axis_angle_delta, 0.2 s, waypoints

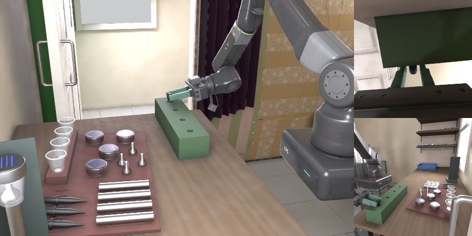R 467 -401 90, 97 14 -19, -14 99 1, 28. Camera 628 818 527, -14 -91 -39, -99 14 1

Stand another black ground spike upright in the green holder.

position: 0.1 0.0 1.2; rotation: -0.57 0.82 -0.06 0.1
